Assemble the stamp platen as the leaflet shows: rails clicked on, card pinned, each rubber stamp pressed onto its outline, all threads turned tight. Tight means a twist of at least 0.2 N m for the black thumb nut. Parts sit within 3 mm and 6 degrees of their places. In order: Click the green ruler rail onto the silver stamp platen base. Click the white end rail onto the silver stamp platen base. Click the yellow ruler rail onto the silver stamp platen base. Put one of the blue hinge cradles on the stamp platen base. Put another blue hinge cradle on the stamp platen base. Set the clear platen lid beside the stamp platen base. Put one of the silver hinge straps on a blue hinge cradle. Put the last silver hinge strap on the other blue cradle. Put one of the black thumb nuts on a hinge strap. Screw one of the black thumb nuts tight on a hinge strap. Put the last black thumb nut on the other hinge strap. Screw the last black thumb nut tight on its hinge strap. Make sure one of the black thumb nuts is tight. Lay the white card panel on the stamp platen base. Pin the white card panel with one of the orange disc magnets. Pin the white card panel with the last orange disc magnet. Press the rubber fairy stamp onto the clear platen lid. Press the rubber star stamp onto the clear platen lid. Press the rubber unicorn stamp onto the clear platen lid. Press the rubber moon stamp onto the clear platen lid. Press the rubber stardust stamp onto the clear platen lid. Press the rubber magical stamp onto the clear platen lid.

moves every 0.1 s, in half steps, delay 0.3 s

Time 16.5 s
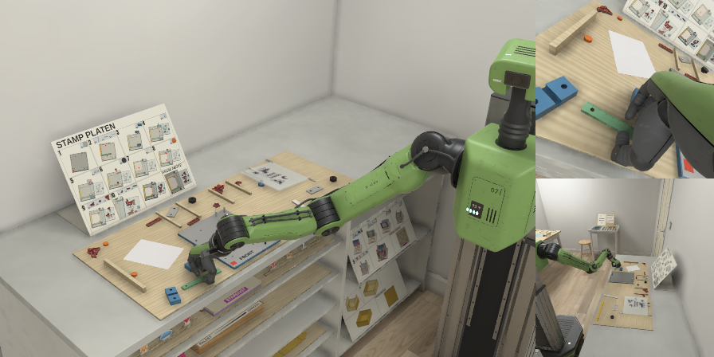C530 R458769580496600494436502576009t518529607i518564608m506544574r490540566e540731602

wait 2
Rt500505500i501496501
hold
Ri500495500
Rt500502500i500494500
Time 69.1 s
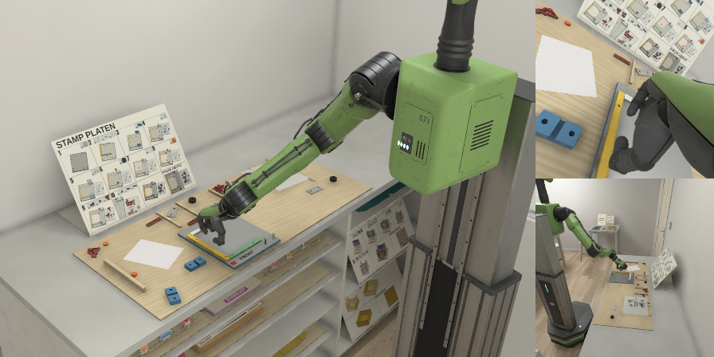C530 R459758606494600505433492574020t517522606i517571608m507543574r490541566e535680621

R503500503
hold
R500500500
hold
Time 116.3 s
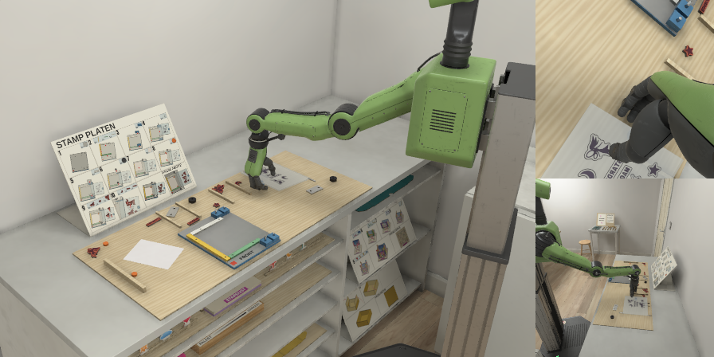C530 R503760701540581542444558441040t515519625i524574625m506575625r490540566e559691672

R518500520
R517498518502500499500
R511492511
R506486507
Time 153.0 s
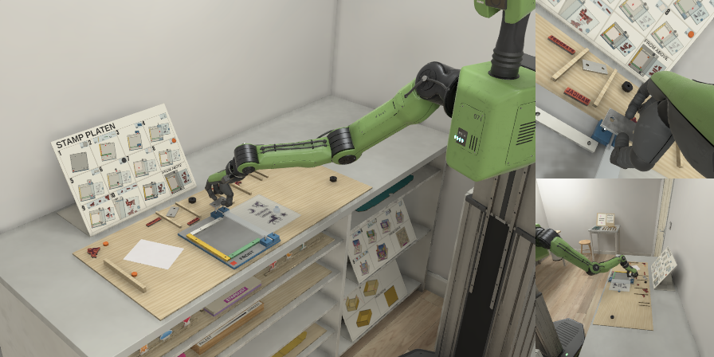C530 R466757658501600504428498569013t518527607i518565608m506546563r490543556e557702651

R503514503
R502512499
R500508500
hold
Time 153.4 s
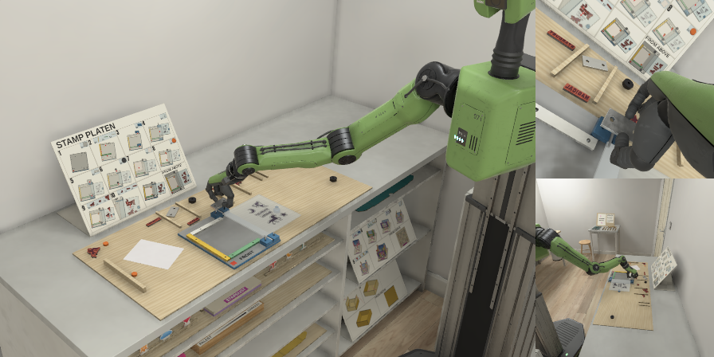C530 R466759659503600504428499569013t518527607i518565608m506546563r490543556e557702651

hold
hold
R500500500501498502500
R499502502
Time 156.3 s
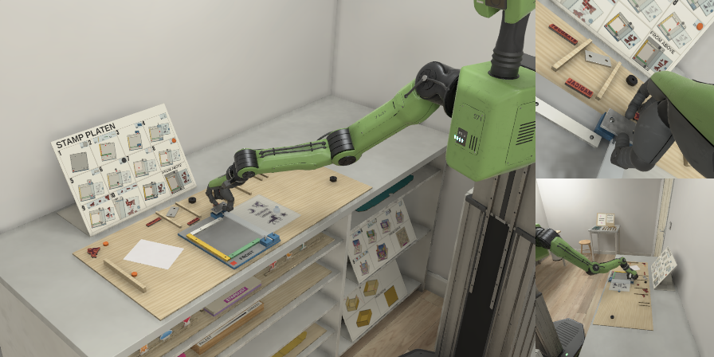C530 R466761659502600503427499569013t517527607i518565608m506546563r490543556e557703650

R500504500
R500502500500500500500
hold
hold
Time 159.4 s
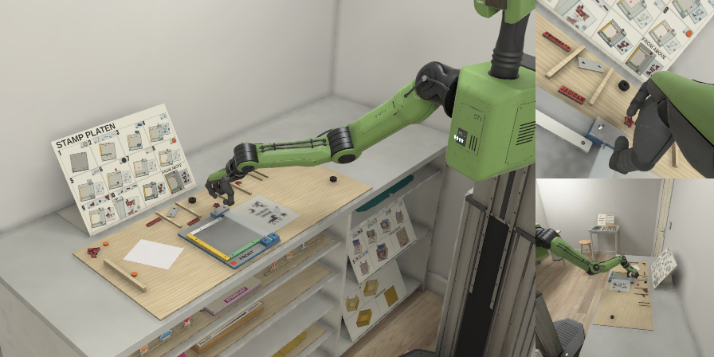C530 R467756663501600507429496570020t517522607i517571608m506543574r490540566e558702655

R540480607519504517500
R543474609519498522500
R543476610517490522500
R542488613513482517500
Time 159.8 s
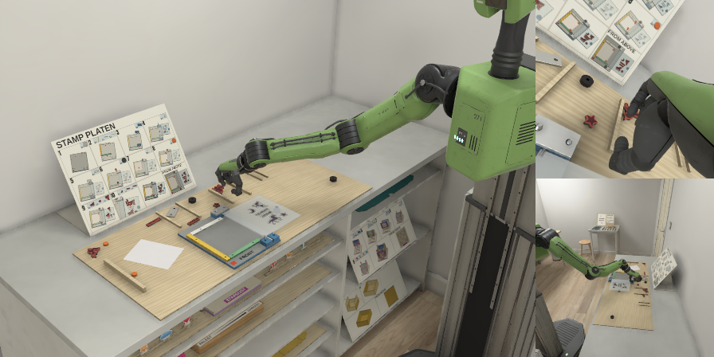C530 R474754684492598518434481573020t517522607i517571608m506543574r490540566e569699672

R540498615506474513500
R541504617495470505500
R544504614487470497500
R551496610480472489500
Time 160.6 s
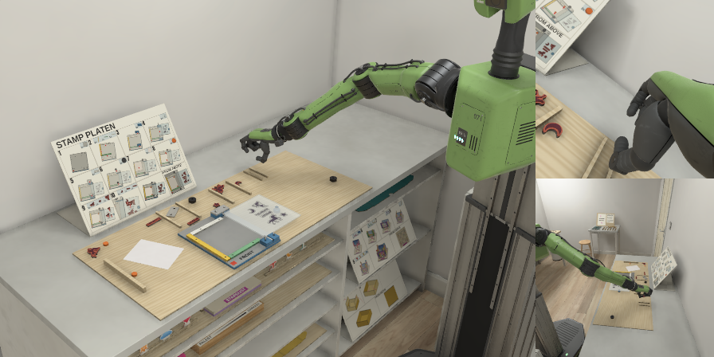C530 R494749735476597508416475548020t517522607i517571608m506543574r490540566e579664699

R605526527486484479500
R608544514489486484500
R597546506490486488500
R579538501493490491500
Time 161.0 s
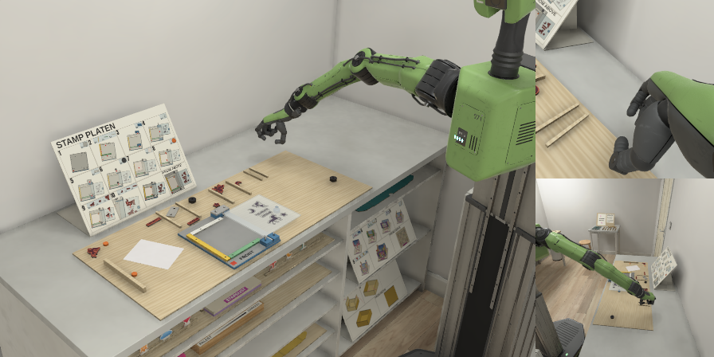C530 R511747746493599492408497539020t517522607i517571608m506543574r490540566e581660700

R558528499495492495500
R532514497
hold
hold
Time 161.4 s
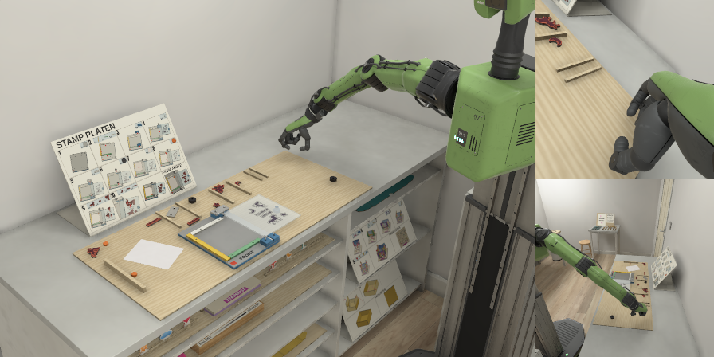C530 R531756747502599485405507531020t517522607i517571608m506543574r490540566e589666702

hold
hold
hold
hold
hold
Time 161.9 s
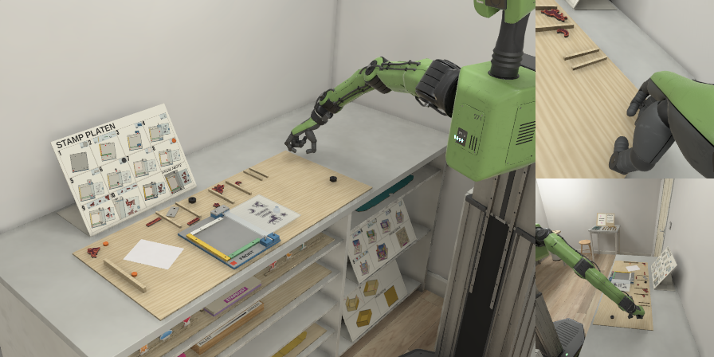C530 R533757747503599484405507530020t517522607i517571608m506543574r490540566e590666702

B502500501
B509500503
B519500505
B530500508
B539500510
B547501513
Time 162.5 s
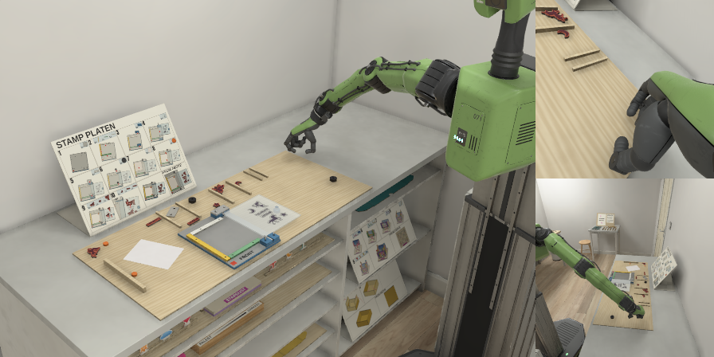C530 R531757745502599484405507529020t517522607i517571608m506543574r490540566e585666699

B554501515
B560501515
B564501515
B567501517
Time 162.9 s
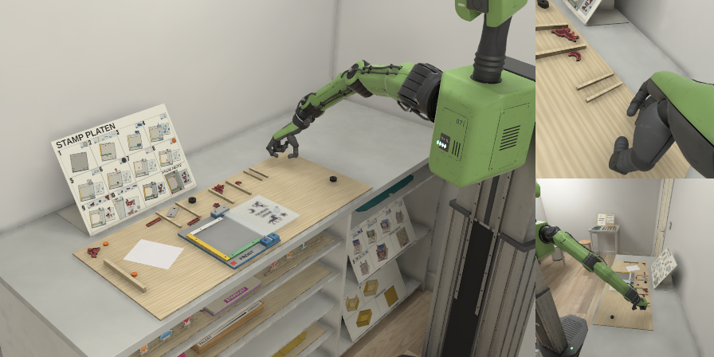C530 R506757730503599484403507525020t517522607i517571608m506543574r490540566e564666687

B568501518
B567501518
B566501517
B563501516
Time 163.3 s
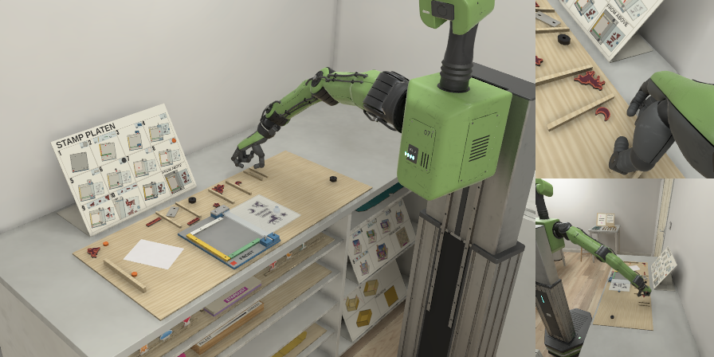C530 R479757711504599485403507521020t517522607i517571608m506543574r490540566e535666669

B557501515
B550501513
B543501510
B535500508
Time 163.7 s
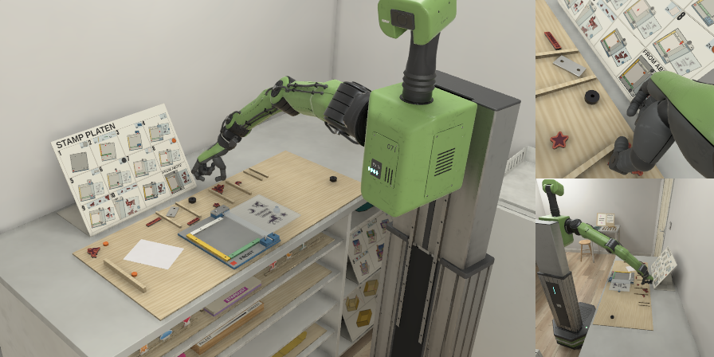C530 R448757688505599485402507516020t517522607i517571608m506543574r490540566e508666649

B525500506
B514500504
R502498501
hold
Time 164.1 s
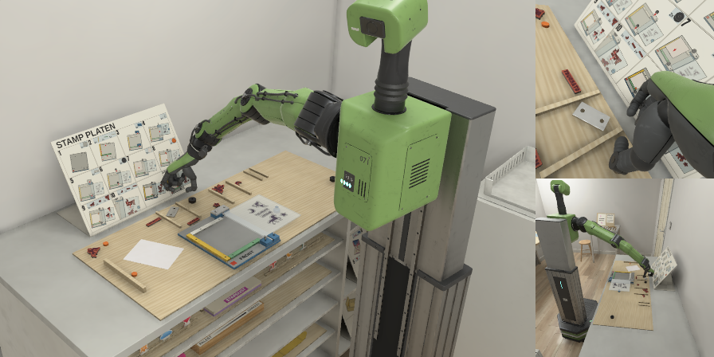C530 R430757673506599485401508513020t517522607i517571608m506543574r490540566e493666638

hold
hold
hold
R499512490502502501500
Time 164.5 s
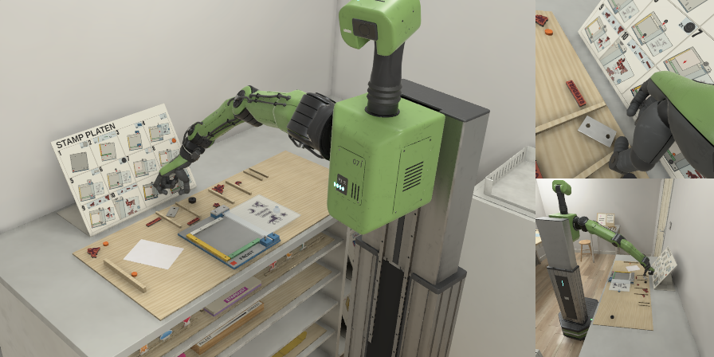C530 R428757671505599485401507512020t517522607i517571608m506543574r490540566e491666637

R500524484
R501528481502502501500
R499526482506502500500
R496526478512502499500
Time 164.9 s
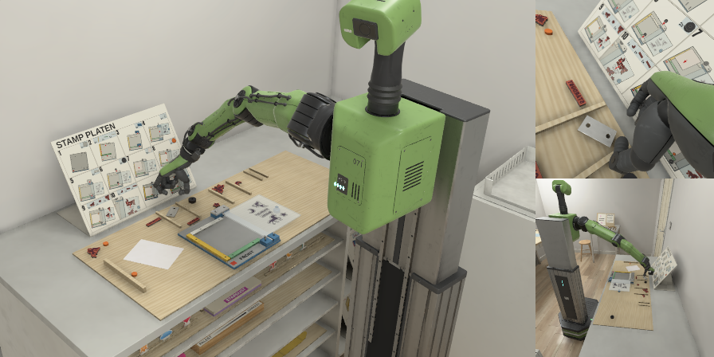C530 R428759670505599486401507513020t517522607i517571608m506543574r490540566e492667637

R498526478515502500500
R501524487513502503500
R503524495510500507500
R501518498508500506500
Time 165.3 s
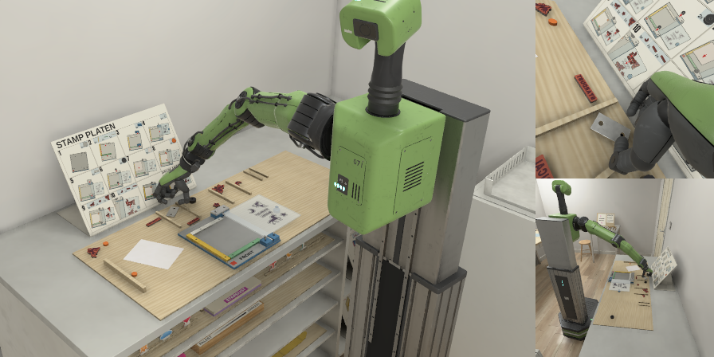C530 R427765666505600492401506515020t517522607i517571608m506543574r490540566e492667637

R500512500505500503500
R500506500
R500502500
hold
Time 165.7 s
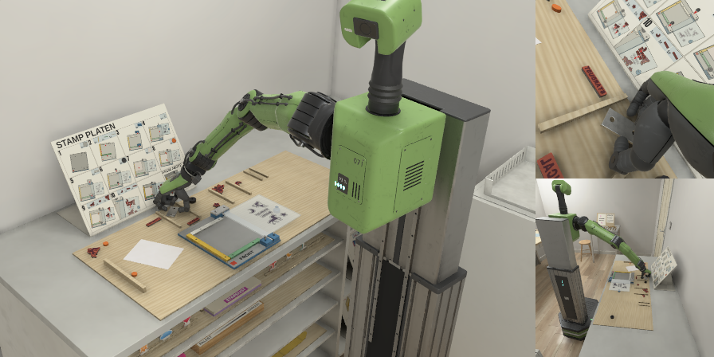C530 R428770665501600499401501516020t517522607i517571608m506543574r490540566e494670637

Ri500501501
Rt500505500i500497501
Ri500496501
Ri500495500
Rt501503500i501495500
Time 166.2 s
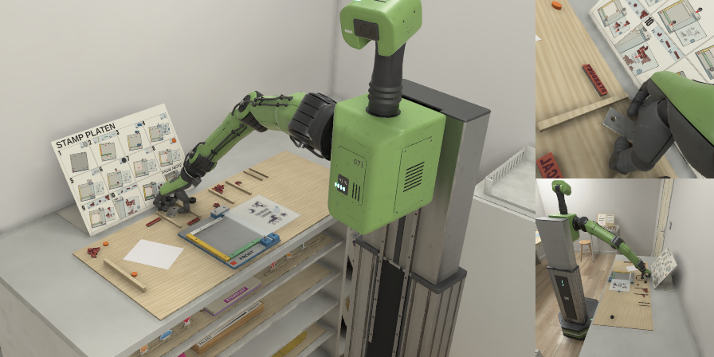C530 R427770665501600499401501516019t517522607i517570607m506543574r490540566e494670637

Ri501495500
Rt500499499i500498499
Rt499501498i500497498m500500498r500500499
Rt500503498i501495498m500500497r500501498
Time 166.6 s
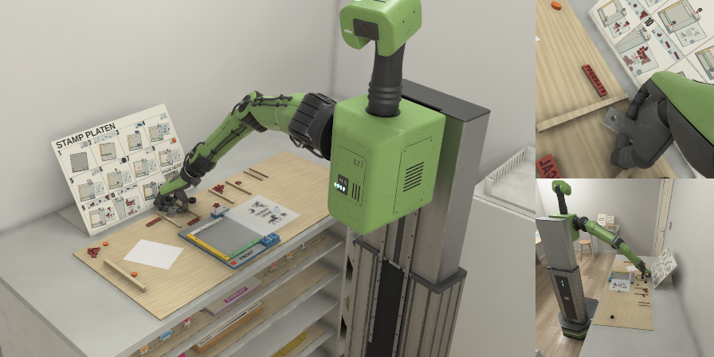C530 R427770665501600499401501516012t517527607i518567608m506543574r490540566e494670637

Rr500500497
Rm500500497r500501498
Rt500504499r500500498
Ri500494498m500500498r500501498
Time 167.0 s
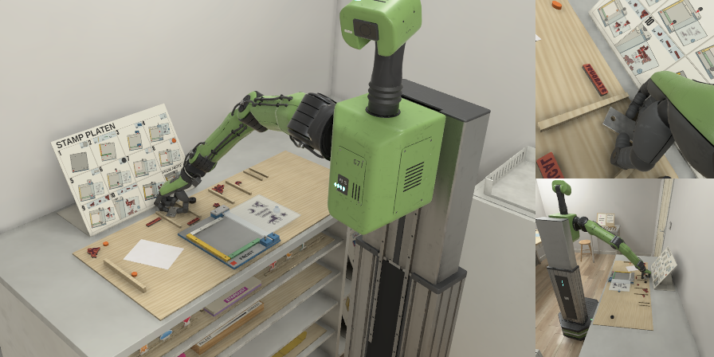C530 R428770665501600499401501516012t517527606i518566607m506543572r490541564e494670637

Rt500506498i500493498m500500498
hold
Rt501507497i502492497m500501498r500500498
hold
Rt501508497i502490497m500501498r500501498
hold
R499498498498500501500t500510496i501489496m500500498r500501498
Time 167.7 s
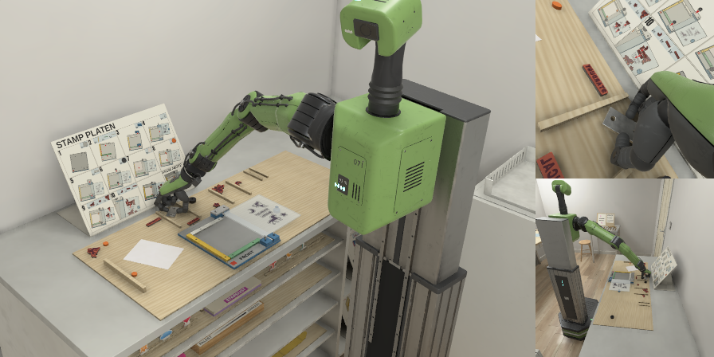C530 R428770665501600499401501516013t518527606i518566608m506544567r490541559e494670637

R500478500492498494500
R497454503484494488500t501511495i502488494m500500498
R492434502475486490500
R489422497468480496500
R474414482468482498500
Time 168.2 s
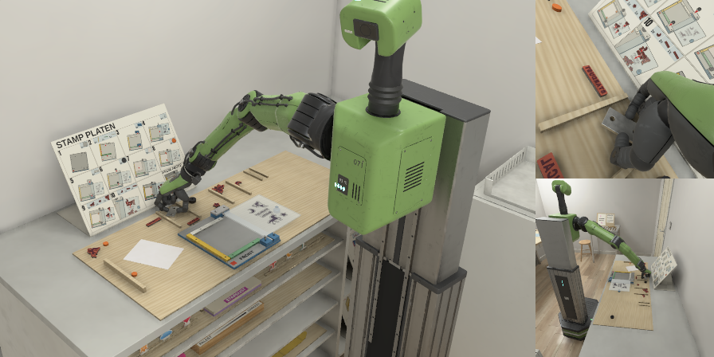C530 R427767665504600495401505514013t518527607i517565608m506545565r490543557e492666637

R459414466472488495500t500512495m500500499r500500499
R444422447479494493500
R439442436485498492500
R436486433496502501500
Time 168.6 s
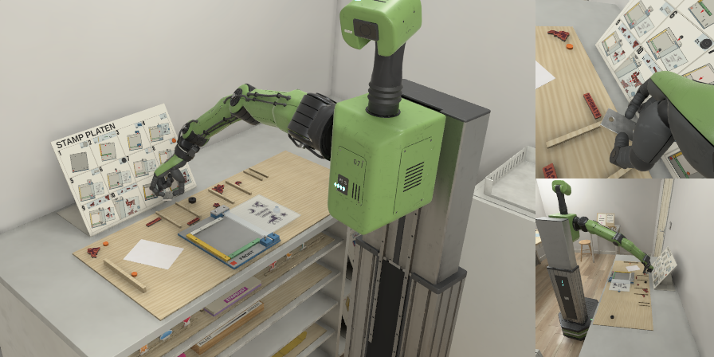C530 R423750662510596474401510500013t518527607i518565608m506545564r490543557e486662635

R436530435508508514500
R445562436519512524500
R457576435526516528500
R468570428531518529500
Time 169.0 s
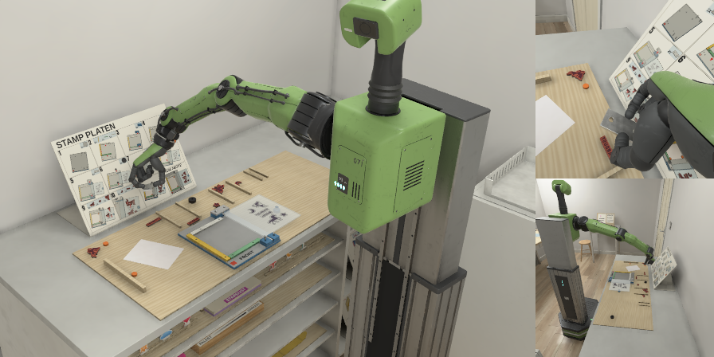C530 R410742649511594468401511499013t518527607i518565608m506545563r490543556e479657632

R478552419532520526500
R492528413535524521500
R508508409534524518500
R522490409533524514500
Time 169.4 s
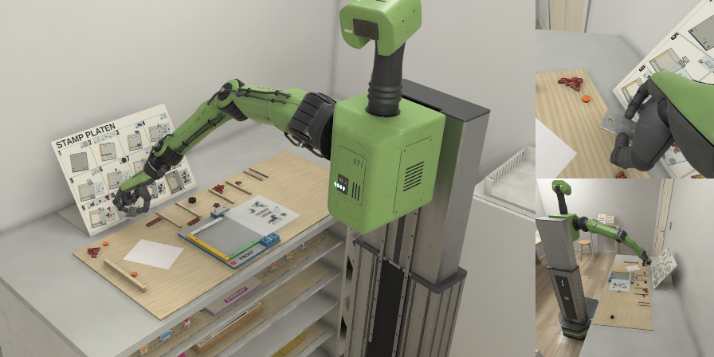C530 R400757635489599487401491511013t517527607i518565608m506545563r490543556e482663633

R536472411531526508500
R547456416530526504500
R558444426527526499500
R567438436524524496500
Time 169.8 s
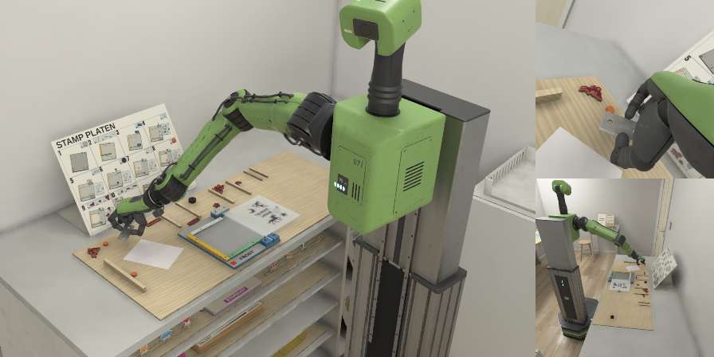C530 R403756614478596518407474526013t517527607i518565608m506545563r490543556e486671632

R572434447521522492500
R576442454516520489500
R580472453503514487500
R577506448488508487500
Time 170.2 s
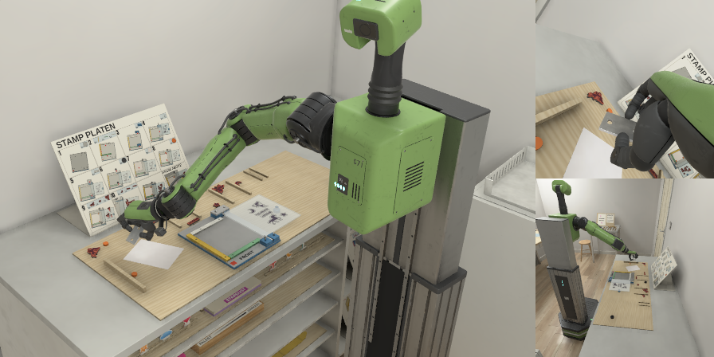C530 R415744601484592536411470536013t517527607i518565608m506545563r490543556e488680629

R566538440474502489500
R555558437466498491500
R549564437463498494500
R543558438463498496500
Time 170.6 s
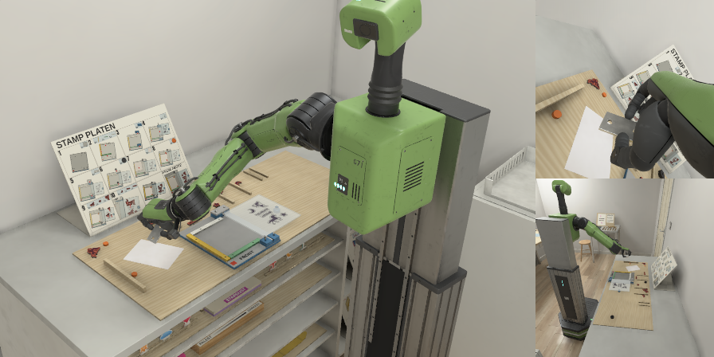C530 R432741589494594535413479544013t517527607i518565608m506545563r490543556e494691626

R537546448470498496500
R529532461479498498500
R515516479487500499500
hold
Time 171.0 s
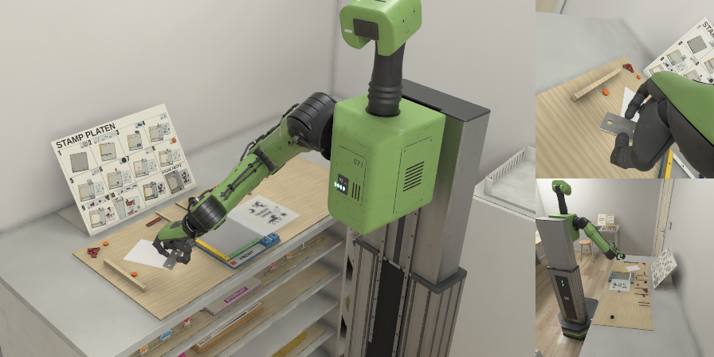C530 R443754574499600507411496546013t517527607i518565608m506545563r490543556e505700623

hold
hold
hold
hold
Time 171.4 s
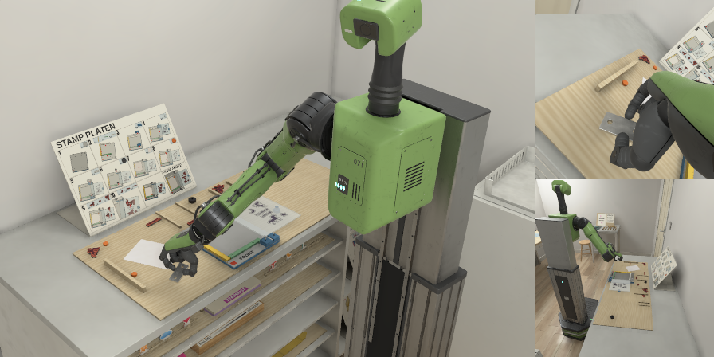C530 R445756571499600501411498546013t517527607i518565608m506545563r490543556e507701623

R501502502
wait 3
B500500494
B500500481
B500500464
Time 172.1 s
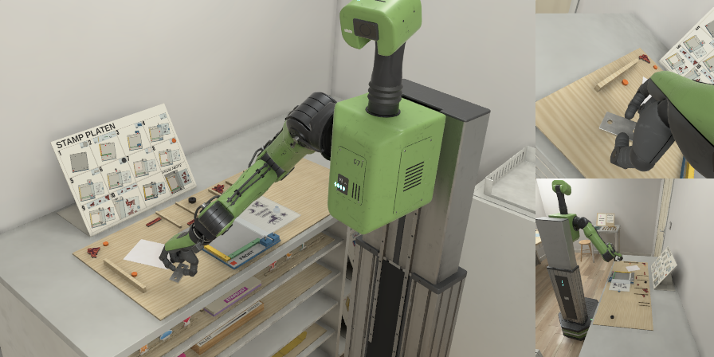C530 R445757572499600501411498546013t517527607i518565608m506545563r490543556e507701623

R501500502 B500500450
B500500439
R502500501 B500500433
B500500432
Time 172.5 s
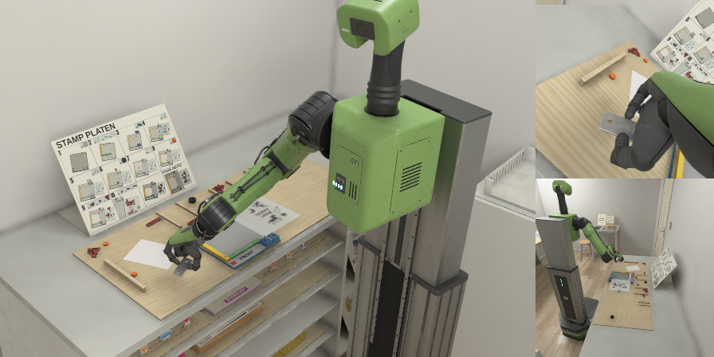C530 R448757583499600501416498554013t517527607i518565608m506545563r490543556e515701628

B500500435
B500500444
B500500456
B500500470
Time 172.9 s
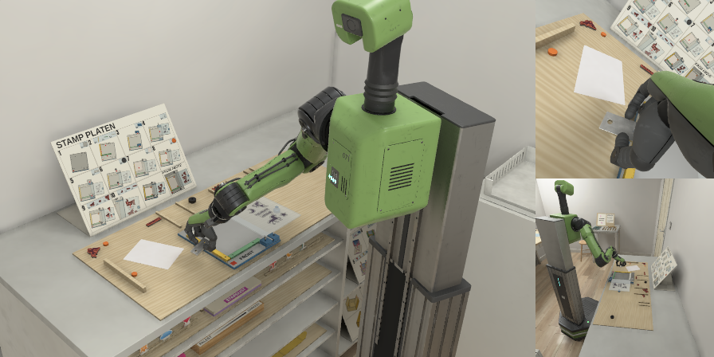C530 R459757606499600501428498570013t517527607i518565608m506545563r490543556e534701637

B499500487
R498500499 B493500499
B481500506
R502498499 B466500508
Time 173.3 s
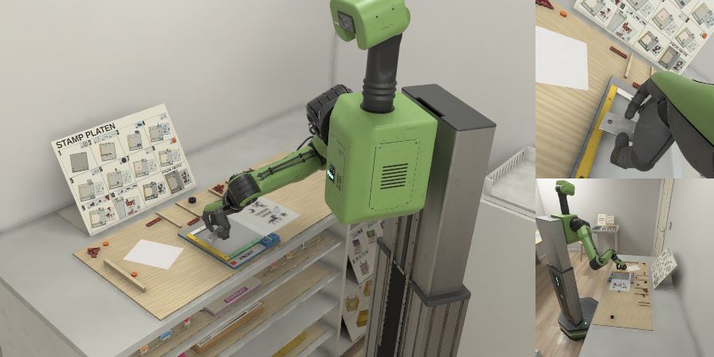C530 R466757616499600501436498576013t517527607i518565608m506545563r490543556e543701640

R506496500500500500500 B453500510
R509496502 B445499512
B442499514
B443499512
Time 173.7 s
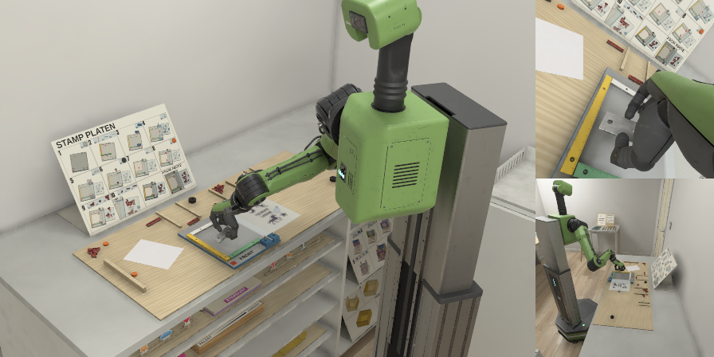C530 R477757617500600502434499575013t517527607i518565608m506545563r490543556e554701642

B448499510
B457500509
B469500506
Rt502512495 B484500504
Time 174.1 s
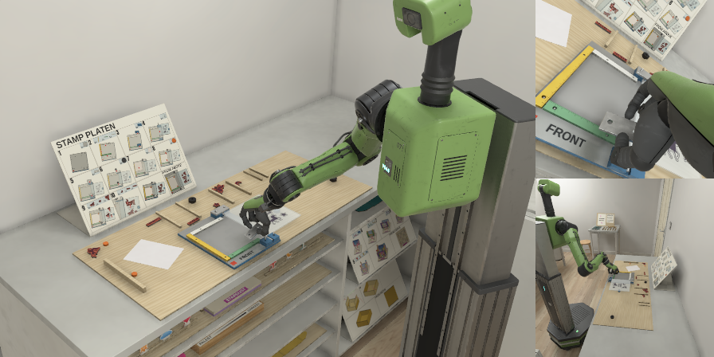C530 R498757621500600502431499572013t517527607i518565608m506545563r490543556e573701649

hold
hold
hold
hold
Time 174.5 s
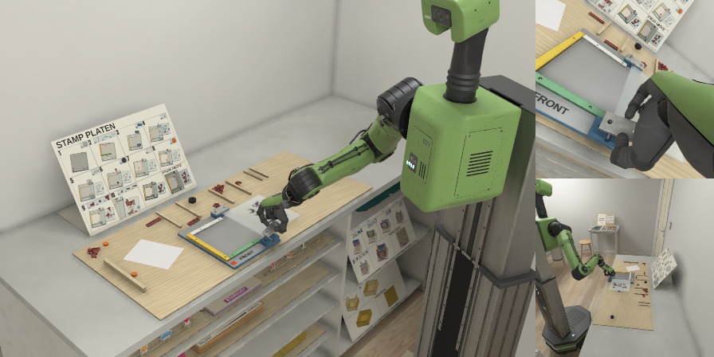C530 R505756623499600502430498572013t518527607i518565608m506545563r490543556e580701652

hold
R500502500500496500500
R498506499500492500500
R498508501500492500500
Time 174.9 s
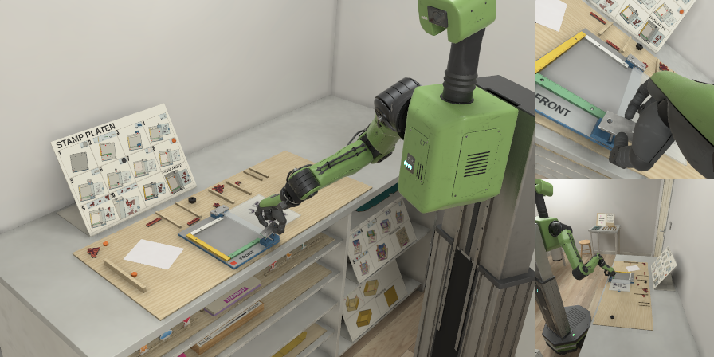C530 R505757623500600502430499572013t519527607i518565608m506545563r490543556e580701652

R501508502
R502506499
hold
hold
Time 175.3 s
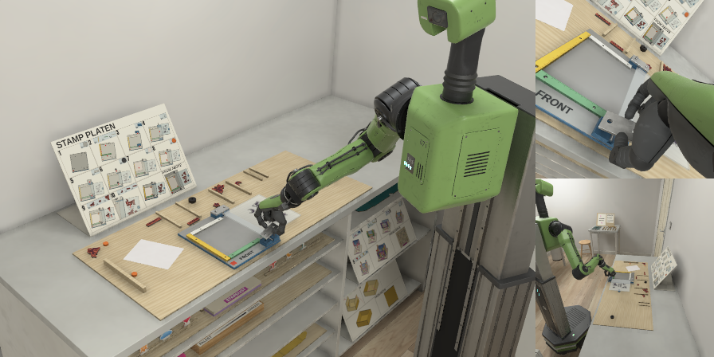C530 R504758623500600502427499568013t519527607i518565608m506545563r490543556e580700652

hold
R500502500500502500500
hold
R500504500
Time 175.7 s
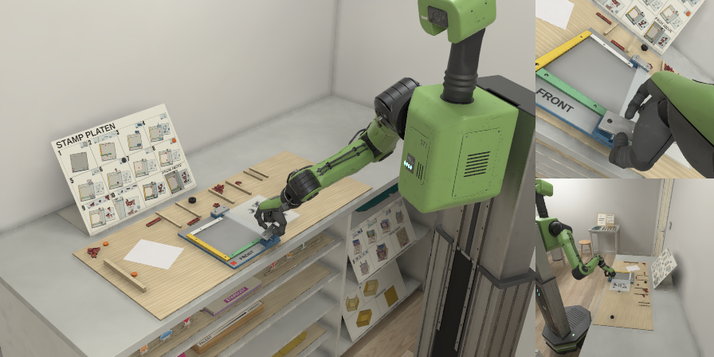C530 R504759623500600501427499568013t519527607i518565608m506545563r490543556e581700652

R500504500
R500504500500500500500
R500504500
R500504500498500501500
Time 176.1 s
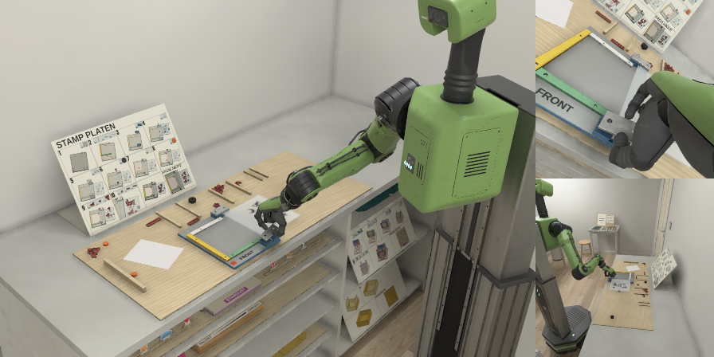C530 R504759623500600501427499569013t519527607i518565608m506545563r490543556e581701652

R499504498
hold
hold
hold
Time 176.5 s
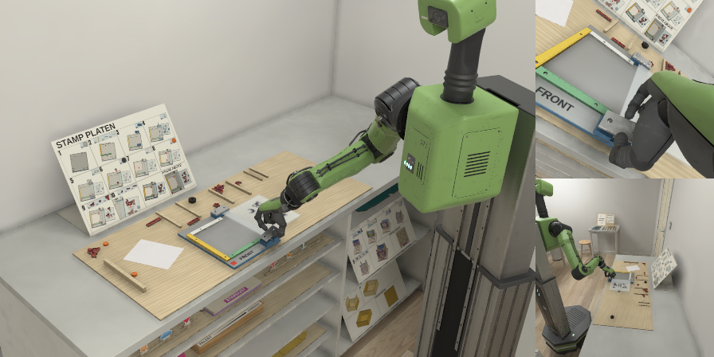C530 R505760623500600500427500569013t519527607i518565608m506545563r490543556e581701651

R499502498
R500504500
R500508500500498500500
R499508498
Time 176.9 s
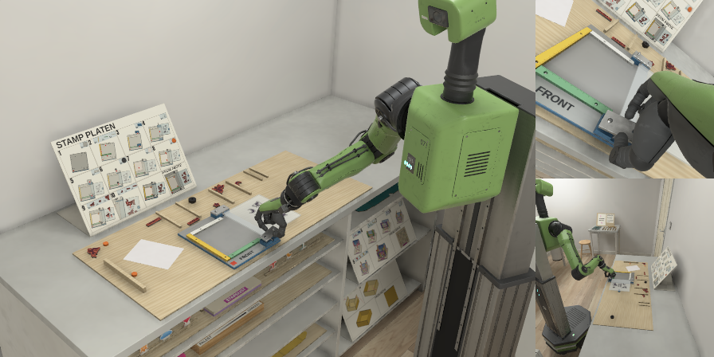C530 R505760623500600500427500569013t519527607i518565608m506545563r490543556e581701651

R499508498498498501500
R498508499
R498506499
hold
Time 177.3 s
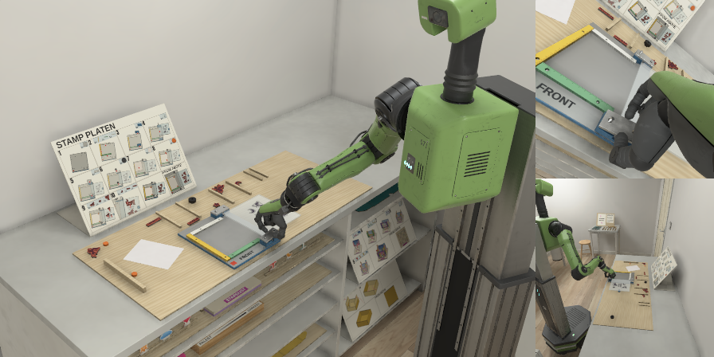C530 R505762623500600499427501568013t519527607i518565608m506545563r490543556e582701651

R499502498
hold
hold
R499500498
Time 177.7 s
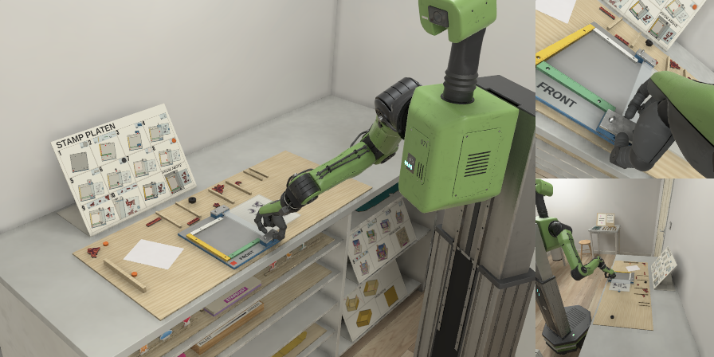C530 R504763623500600499426501568013t518527607i518565608m506545563r490543556e582702651

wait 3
Rt500507497i501493497
Rt500501500i500499500
Rt500499500i500501500
Rt500497500i500503500
R500496500t500495500i500504500
R500490500502500499500i499504500m500499503r500499502
R500480500504500499500t499499500m500499506r500499505
R500474500506500500500m500500506r500498506
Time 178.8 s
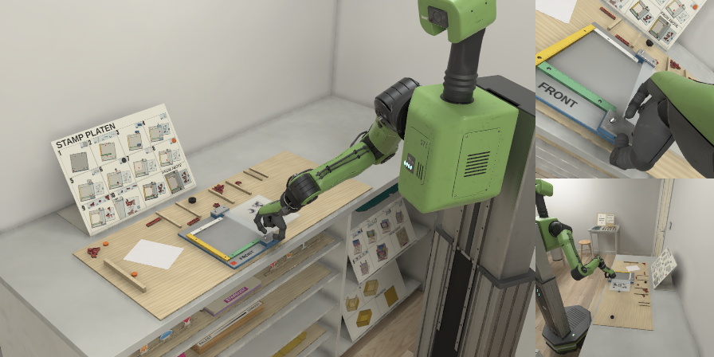C530 R504762623500600499426501568018t518523607i518569608m506545563r490543556e582701651

R502472499m500500506r500499506
R502474499504500501500m500500505r500499505
R500482500m500500504
hold
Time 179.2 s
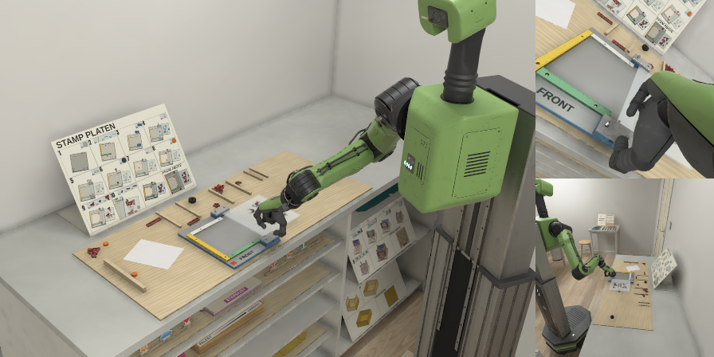C530 R504757623500600502426498568019t517523607i517571608m506544570r490541563e580700653

hold
Rt500500499m500500501
hold
Rt500498504i499504506m500500505
Rt501489513i500514515m499504522
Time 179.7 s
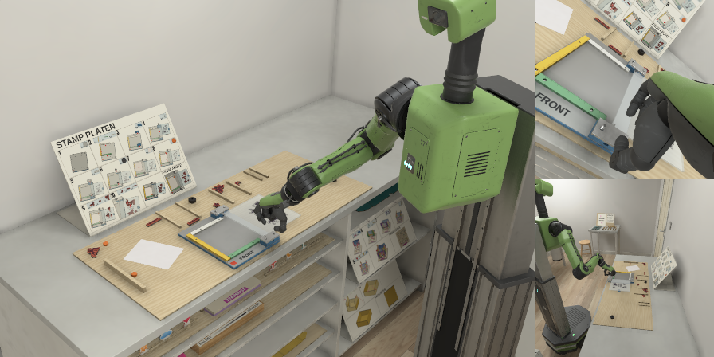C530 R504755623499600504426497568019t517523606i517571608m506544574r490540566e579699653

Rt502476517i503526516m498526543
Rt498469511i506527508m500552543
Rt498477503i506518501m501555525
Rt497489499i504508499m502534506
Rt499496499m501516500
